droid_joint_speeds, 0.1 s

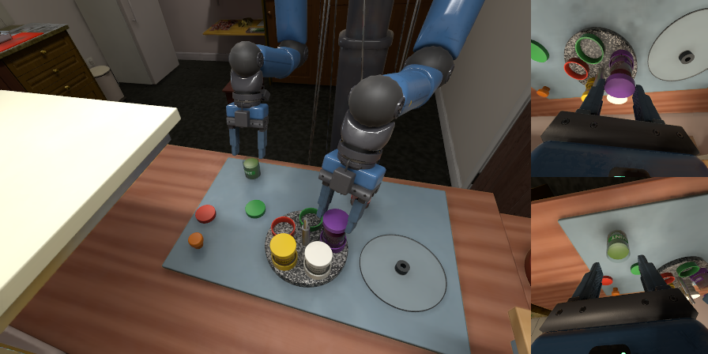R joints 5 -9 125 2 -96 -7, 438 -240 100, 34 1 -94, -4 100 0, 64. L joints -21 23 87 0 -91 0, 605 10 118, 32 -12 -94, 37 93 0, 50. Torso joints 785. Base. Camera 920 16 553, -64 -29 -72, -31 94 -10

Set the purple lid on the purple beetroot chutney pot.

[0.00, 0.00, 0.00, 0.00, 0.00, 0.00, 0.32, 0.01, -0.02, -0.08, 0.00, 0.11, -0.01, 0.57, 0.000, 0.000, 0.000, 0.00]
